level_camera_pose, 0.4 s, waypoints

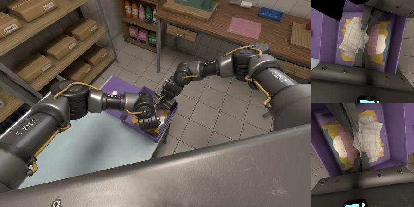R 11 716 389, -37 93 -3, -78 -29 55, 3. L -29 707 321, 0 88 47, 79 29 -55, 3. Base. Head -12 60. Camera 798, 0 87 50, 100 0 0
R503679347463593497422471555003 L493677330500588547579529445003 B500500500 E500500

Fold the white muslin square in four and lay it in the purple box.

R507682345466594495421474555000 L498681327503589546579526445005 E499500
